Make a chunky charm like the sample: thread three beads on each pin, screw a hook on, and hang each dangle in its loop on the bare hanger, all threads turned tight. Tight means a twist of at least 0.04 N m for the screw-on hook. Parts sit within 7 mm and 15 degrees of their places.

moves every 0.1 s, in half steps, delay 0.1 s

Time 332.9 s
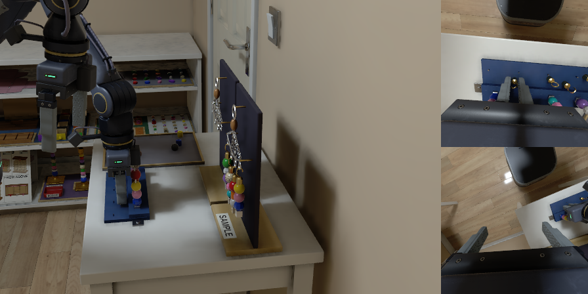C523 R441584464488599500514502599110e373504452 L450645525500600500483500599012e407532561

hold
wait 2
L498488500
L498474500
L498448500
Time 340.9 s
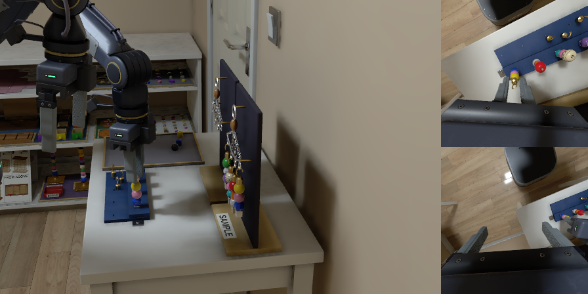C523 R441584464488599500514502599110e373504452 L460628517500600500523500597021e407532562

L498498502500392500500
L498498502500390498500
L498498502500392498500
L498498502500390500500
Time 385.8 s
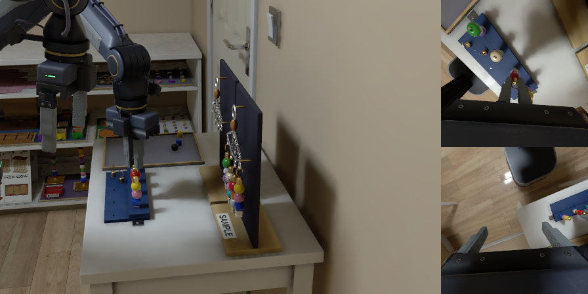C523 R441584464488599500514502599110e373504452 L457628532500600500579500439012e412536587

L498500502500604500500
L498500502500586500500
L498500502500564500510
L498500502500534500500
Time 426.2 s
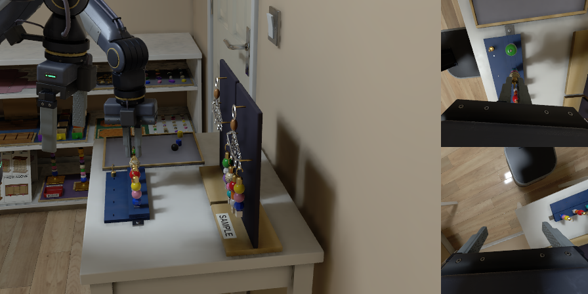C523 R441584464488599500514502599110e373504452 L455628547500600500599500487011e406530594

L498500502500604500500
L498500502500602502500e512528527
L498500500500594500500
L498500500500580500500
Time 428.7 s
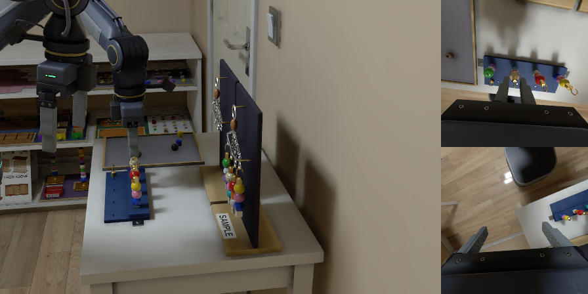C523 R441584464488599500514502599110e373504452 L455626547500600500523500403021e408537602

L496470502500482500500
L494482506500464500500
L489492509500440500500
L485496511500418500500
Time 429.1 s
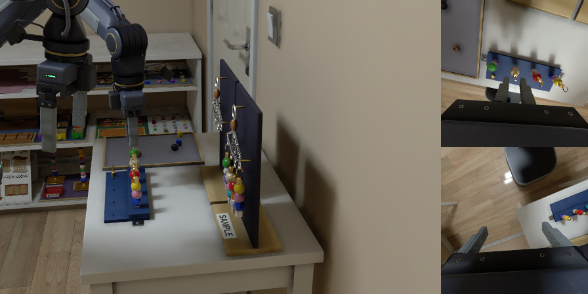C523 R441584464488599500514502599110e373504452 L454620547500600500536500407021e406533602

L483496513500404498500
L483498513500396498500
L485500513500394500500
L485500513500394500500
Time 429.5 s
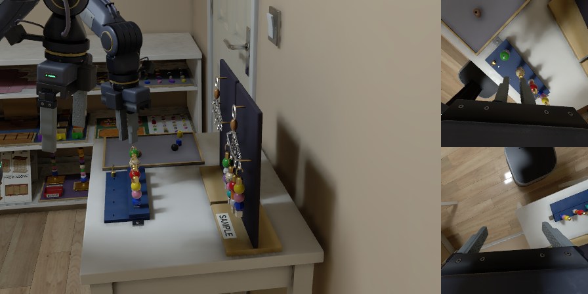C523 R441584464488599500514502599110e373504452 L451620550501600500586499449021e401527600

L483500515500394500500
L483500515500394500500e483480489
L483500513500394500500e485482489
L483502513500394500500
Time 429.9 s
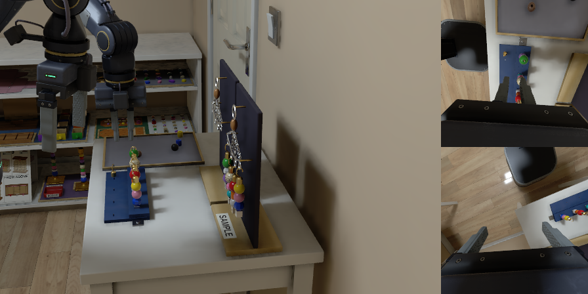C523 R441584464488599500514502599110e373504452 L448620553500600500597500525021e397522597

L485502513500396500500
L483504515500394500500
L483508513500396500500
L485508513500394500500
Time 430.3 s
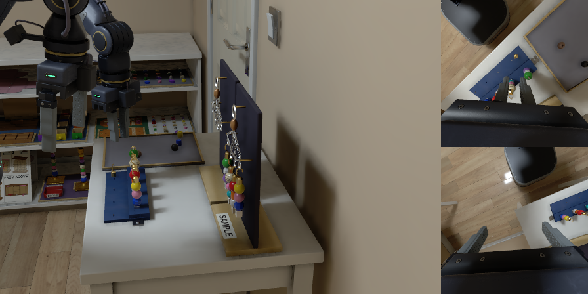C523 R441584464488599500514502599110e373504452 L445621555500600500551500586021e393517593

L485512513500396500500
L483514515500394500500
L483520515500396500500
L485526513500400500500
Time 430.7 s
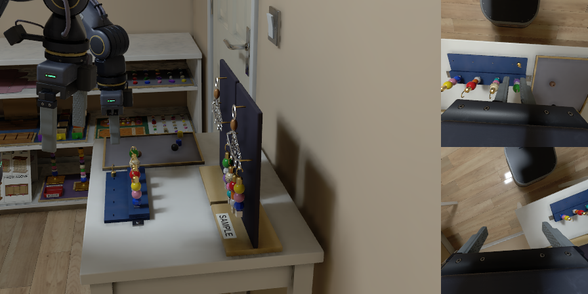C523 R441584464488599500514502599110e373504452 L442624558500600500476500597021e390514588

L485536511500412500500
L490542507502434500500
L492540506502460500500
L496532504500482500500
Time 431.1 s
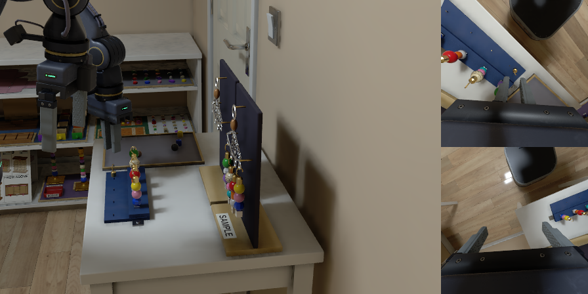C523 R441584464488599500514502599110e373504452 L440631560500600500423500564021e392515582

L496518502
L498508502
hold
hold
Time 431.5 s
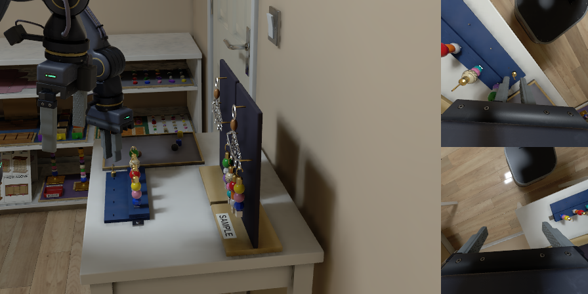C523 R441584464488599500514502599110e373504452 L439636561499600500418499557021e394516580

L498506500
L498518500
L498532500
L498538500
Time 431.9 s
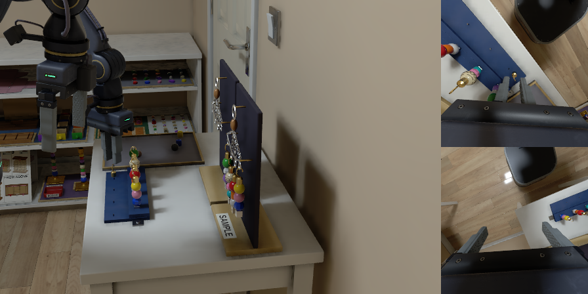C523 R441584464488599500514502599110e373504452 L440638561499600500418499558021e396517580

L498532500
L498524502
L498512502
hold
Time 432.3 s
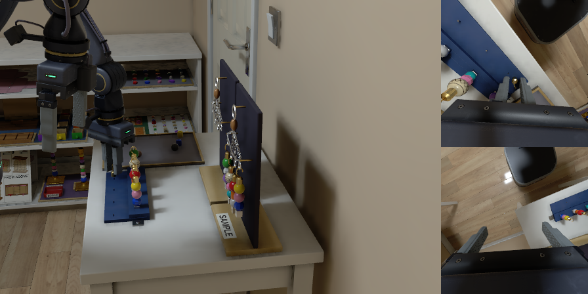C523 R441584464488599500514502599110e373504452 L440645561499600500418499558021e400521578

hold
L498498500500500498479
hold
hold
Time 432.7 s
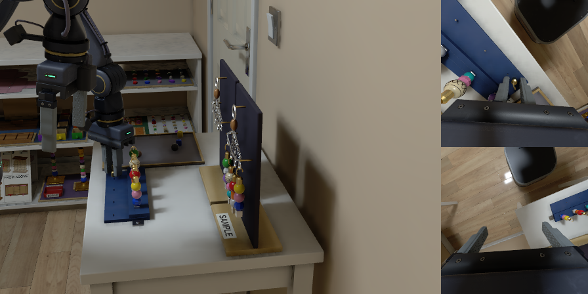C523 R441584464488599500514502599110e373504452 L439646561500600500418500558021e400521577

hold
hold
hold
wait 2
L498488502
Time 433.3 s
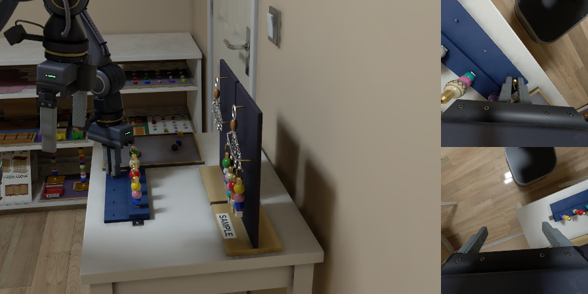C523 R441584464488599500514502599110e373504452 L439646561500600500418500558011e400521577

L498474502
L498452500500502500500
L500434500500506500500
L506430500500520500500
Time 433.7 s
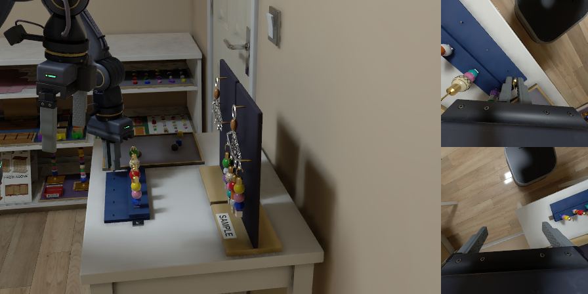C523 R441584464488599500514502599110e373504452 L439640561500600500419500558011e396518579

L512436503500538502500
L522448505500560502500
L528460506500580500500e503506542
L532474504500592500500e514516539
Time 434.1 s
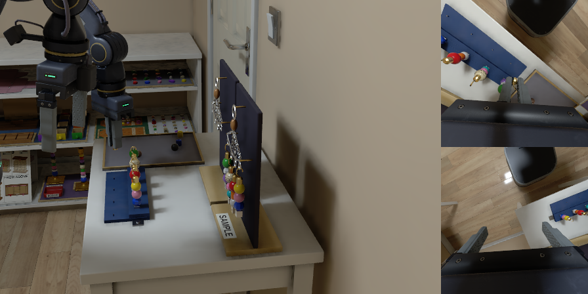C523 R441584464488599500514502599110e373504452 L442627561500600500437500578011e391514584

L534482504500596500500
L530492504500586500500
L526494504498576500500
L516496503500556500500
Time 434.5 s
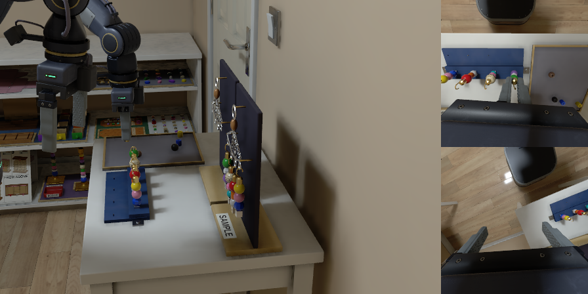C523 R441584464488599500514502599110e373504452 L449623562500600500498500600011e394518591

L508498500500534500500
L504500500500516500500
L500500500
hold
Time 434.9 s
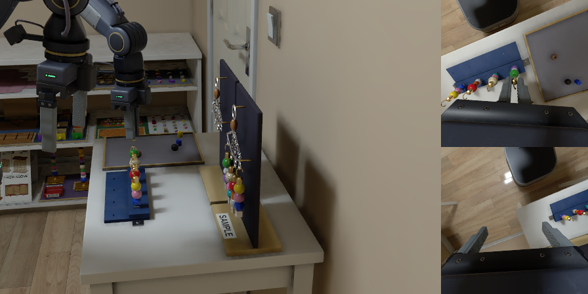C523 R441584464488599500514502599110e373504452 L452622562500600500527500596011e396520594

hold
L498500500
L498504500
L498508500
L496510502
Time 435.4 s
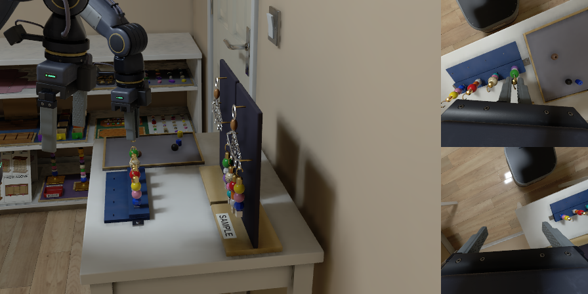C523 R441584464488599500514502599110e373504452 L452623562500600500527500596011e396520593

L496510502
L498510500
L498510500
L498508500
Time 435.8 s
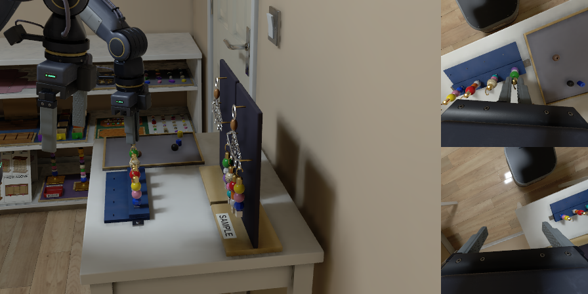C523 R441584464488599500514502599110e373504452 L452626562500600500527500596011e397521593

L498508500
L498508502
L498506502
hold
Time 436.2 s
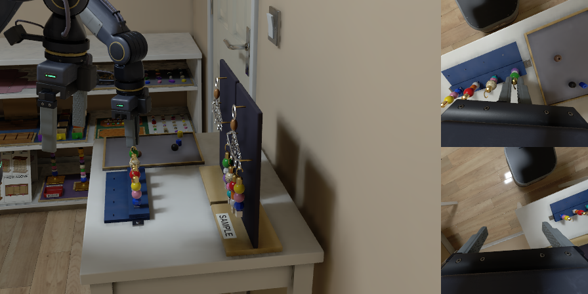C523 R441584464488599500514502599110e373504452 L452628562500600500527500596011e398522593

hold
L498500500500522500500
L498500500500548500500
L498500500498574500500
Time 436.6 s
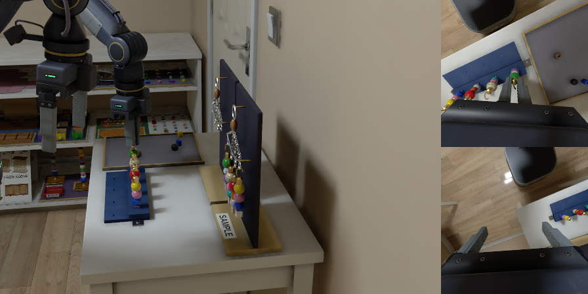C523 R441584464488599500514502599110e373504452 L452628562500600501538500593011e398522593

L498500502498594500500
L498500502500604500500
L498500500500604500500
L498500500500606500500
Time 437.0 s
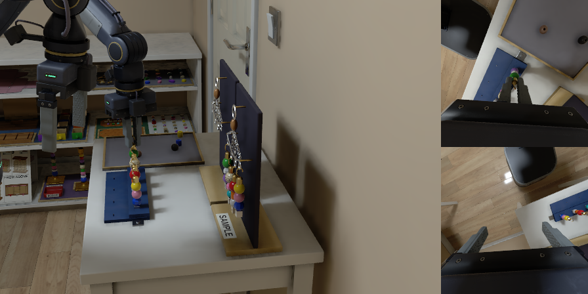C523 R441584464488599500514502599110e373504452 L452628562500600500588500547011e399524599

L498500502500606500500
L498500502500606500500
L496500502500606500500
L496500500500608500500e510526531
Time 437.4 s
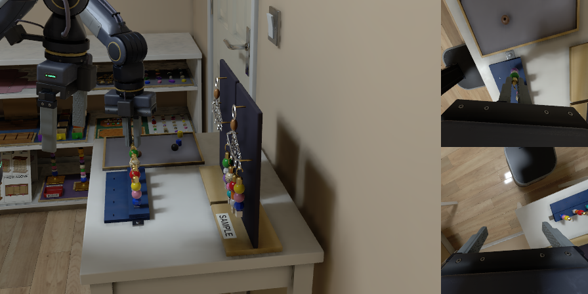C523 R441584464488599500514502599110e373504452 L452628562500600500596500472011e401528604

L498500500500606502500
L498500502500606502500
L498500502500604500500
L498500502500606500500
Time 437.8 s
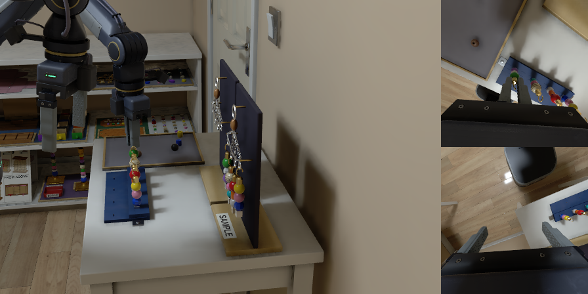C523 R441584464488599500514502599110e373504452 L452628562500600500549500413011e402533610

L498500502500604500500
L498500500500586500500
L498500500500560500510
L498500500500534500500
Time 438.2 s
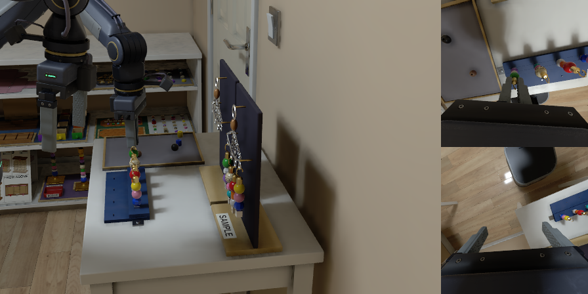C523 R441584464488599500514502599110e373504452 L452628562500600500483500401011e403537614

hold
hold
hold
hold
L498498500500496500500
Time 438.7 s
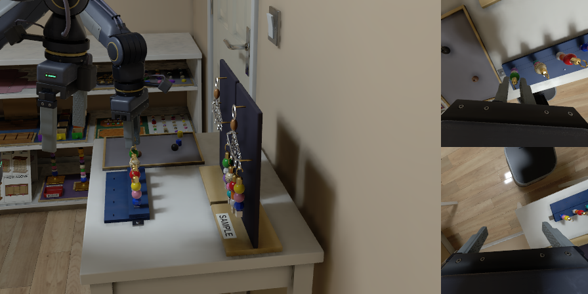C523 R441584464488599500514502599110e373504452 L452628562500600500474500404021e403538615

L498498500500478500500
L498498502500454500500
L498498502500424500500e497490490
L498498500500400500500
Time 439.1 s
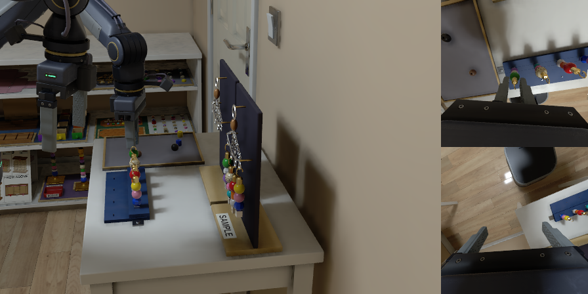C523 R441584464488599500514502599110e373504452 L452628562500600500497500400021e403537614

L498498500500390500500
L498498500500388498500
L498498500500390498500
L498498500500390500500
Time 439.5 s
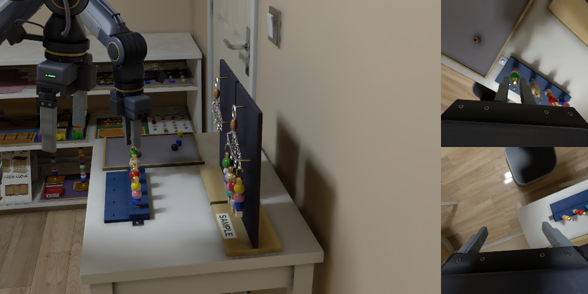C523 R441584464488599500514502599110e373504452 L452628562500600500570500428021e402532609

L498498502500386500500
L498498502500386500500
L498500500500388500500
L498498500500390500500e497486476
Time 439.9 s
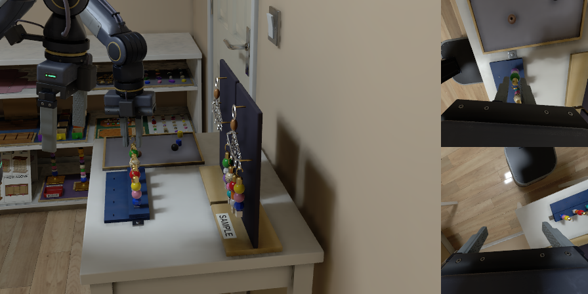C523 R441584464488599500514502599110e373504452 L452628562500600500600500503021e400527604

L498498500500388500500
L498498502500388500500
L498498500500388500500
L498498500500388500500
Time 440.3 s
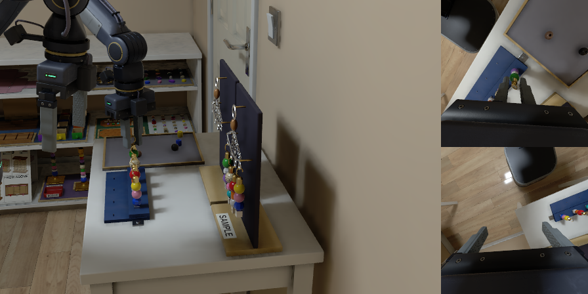C523 R441584464488599500514502599110e373504452 L452628562500600500566500575021e399524598

L498498500500388500500
L498498502500390500500
L498498502500388500500
L498498502500386500500
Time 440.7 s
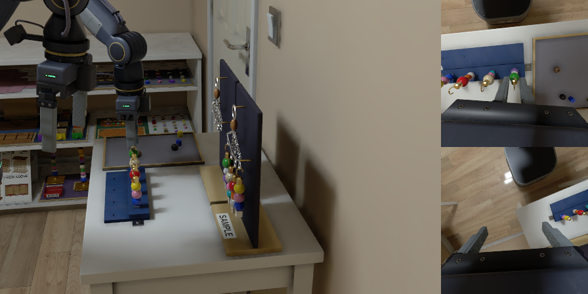C523 R441584464488599500514502599110e373504452 L452628562500600500490500600021e398520591

L498498500502388500500
L498500500502390500500
L498500500500388500500e496494470
L498498502500388498500
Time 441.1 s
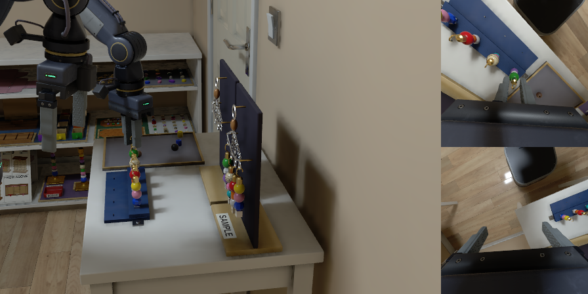C523 R441584464488599500514502599110e373504452 L452628562500600500420499560021e396518582

L498498502500390500500
L498498500500388500500
L498500500500390500500
L498498500500392498500
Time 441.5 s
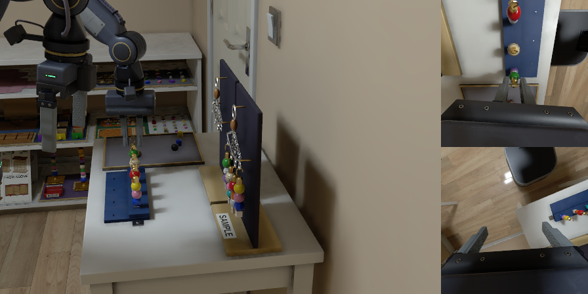C523 R441584464488599500514502599110e373504452 L452628562500600500402500482021e395517575

L498498502500412498500
L498498502500438500500
L498500502500464500500
hold
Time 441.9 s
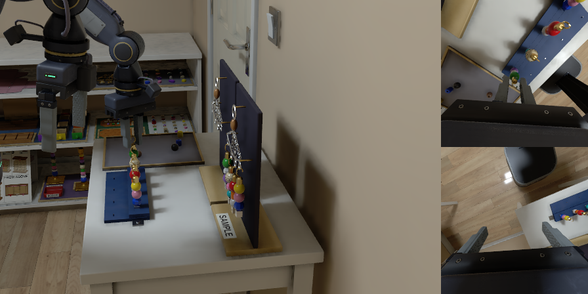C523 R441584464488599500514502599110e373504452 L452628562500600500428500431021e394517567

hold
L498498502500502500479
hold
L498498500500500500500
hold
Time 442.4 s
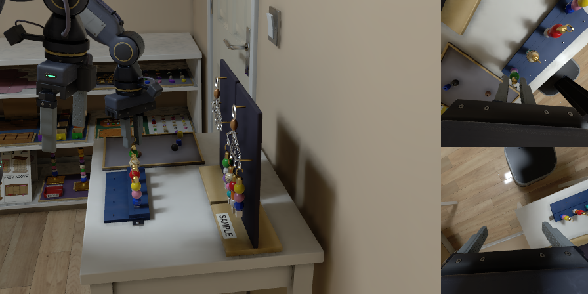C523 R441584464488599500514502599110e373504452 L452628562500600500429500430021e393517567

hold
hold
hold
hold
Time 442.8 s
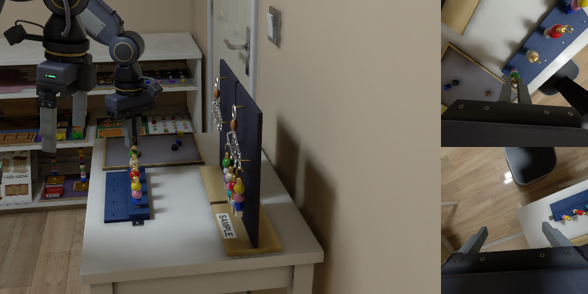C523 R441584464488599500514502599110e373504452 L452628562500600500429500430011e393517567

L498500502500522500500
L498500502500548500500
L498500502500574500500
L498500502500594500500
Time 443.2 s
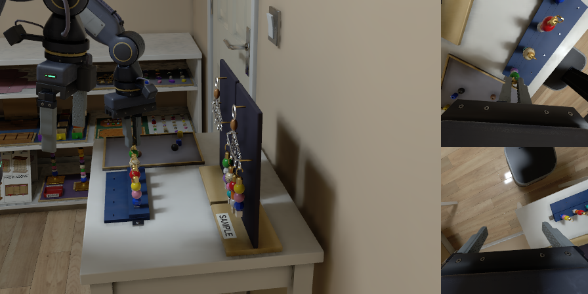C523 R441584464488599500514502599110e373504452 L452628562500600500415500448011e394517568

L498500502500606500500
L498500502500606500500
L498500500500606502500e509508545
L496500500500608502500
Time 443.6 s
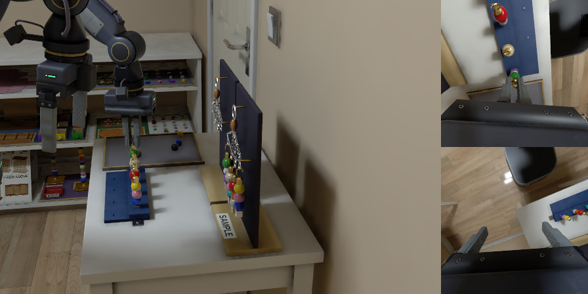C523 R441584464488599500514502599110e373504452 L452628562500600500402500522011e395517576

L496500502500606500500
L496500502498608500500
L498500502500608502500
L498500500500606502500
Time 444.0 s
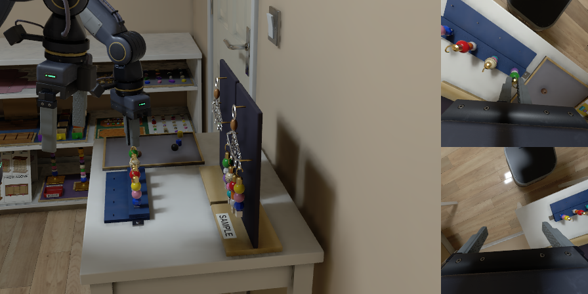C523 R441584464488599500514502599110e373504452 L452628562501600500447501585011e396518585

L498500500500606502500
L496500502500606500500
L496500502500608500500
L496500502500608500500
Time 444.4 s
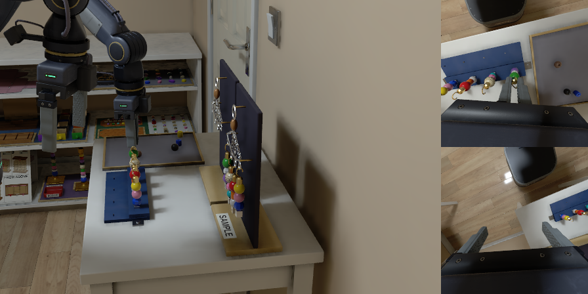C523 R441584464488599500514502599110e373504452 L452628562501600500523500597011e398521592

L498500502500608502500
L498500502500606502500
L498502500500606500500
L498502500500608500500
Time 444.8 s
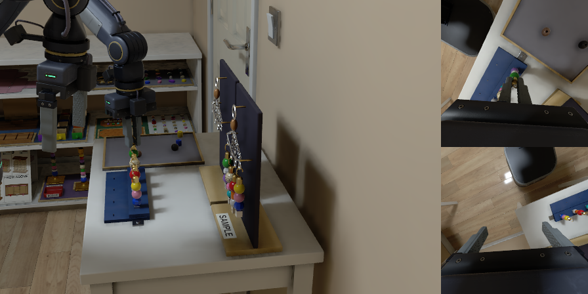C523 R441584464488599500514502599110e373504452 L452628562500600500585500553011e399524599

L496500500500608500500
L498502500500608500500e510524533
L498502500500606500500
L498502502500608502500
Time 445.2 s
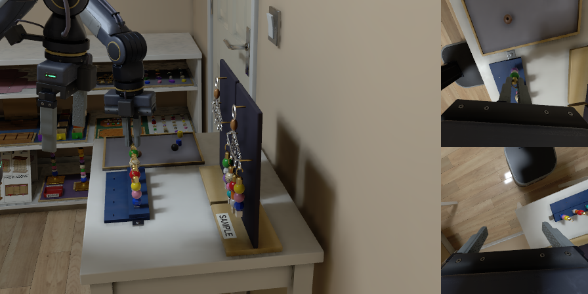C523 R441584464488599500514502599110e373504452 L452628562500600500597500477011e400528604

L496502502500608500500
L496502502500606500500
L496502500500608500500
L498502500500606502500
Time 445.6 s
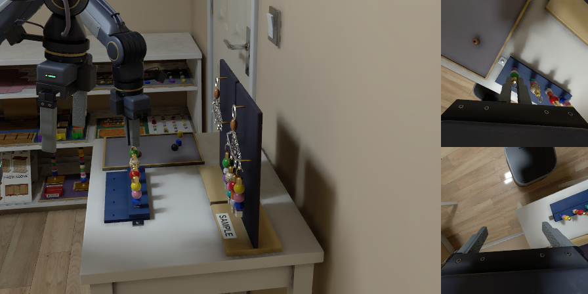C523 R441584464488599500514502599110e373504452 L452628562501600500552499415011e402532610

L498502502500586502500
L498502502500560500510
L496502500500534500500
hold
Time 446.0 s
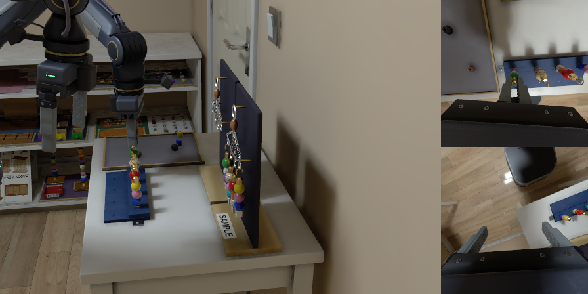C523 R441584464488599500514502599110e373504452 L452628562501600500498500400011e403536613

hold
hold
L498498500
hold
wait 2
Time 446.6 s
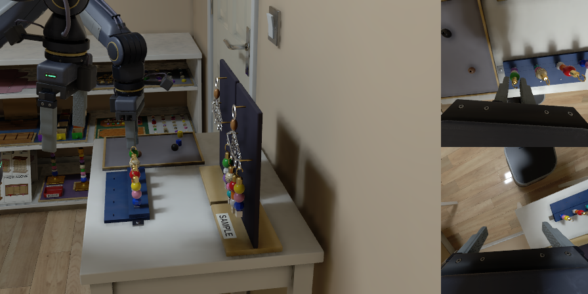C523 R441584464488599500514502599110e373504452 L452628562500600500496500400021e403536614

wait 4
L500500500500478500500e502504498
L500500500500452500500
L498498500500424500500
L498498500500404500500
